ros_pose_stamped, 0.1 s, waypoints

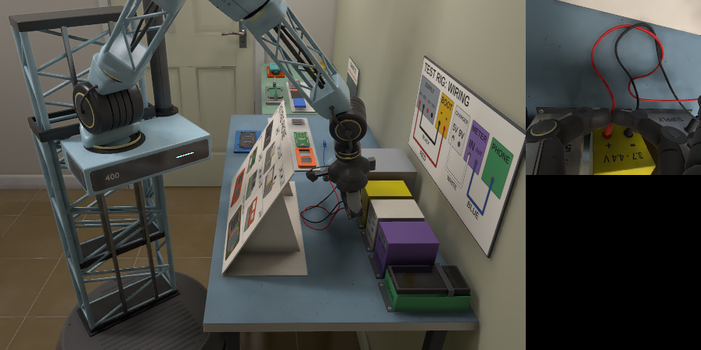R 538 419 49, -8 23 -97, -85 49 19, 0, tips 0 -15 158, 30 120 161, 0 7 161, -30 122 159. Base. Camera 1171 -338 683, -70 53 -49, 60 80 1
pose: {position: {x: 0.5383, y: 0.4193, z: 0.0492}, orientation: {x: -0.491, y: 0.862, z: 0.123, w: 0.023}}
gripper: {position: 0.0000}
thumb: {thumb_x: 0.0000, thumb_y: -0.0151, thumb_z: 0.1584}
index: {index_x: 0.0303, index_y: 0.1201, index_z: 0.1606}
middle: {middle_x: 0.0000, middle_y: 0.0072, middle_z: 0.1608}
ring: {ring_x: -0.0303, ring_y: 0.1221, ring_z: 0.1594}
base: {forward: 0.0000, left: 0.0000, turn_left: 0.000}

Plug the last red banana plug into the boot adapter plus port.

pose: {position: {x: 0.5475, y: 0.4343, z: 0.0520}, orientation: {x: -0.492, y: 0.862, z: 0.123, w: 0.025}}
gripper: {position: 0.0008}
thumb: {thumb_x: 0.0000, thumb_y: -0.0097, thumb_z: 0.1563}
index: {index_x: 0.0303, index_y: 0.1083, index_z: 0.1687}
middle: {middle_x: 0.0000, middle_y: -0.0013, middle_z: 0.1552}
ring: {ring_x: -0.0303, ring_y: 0.1138, ring_z: 0.1660}
base: {forward: -0.0001, left: 0.0000, turn_left: -0.001}
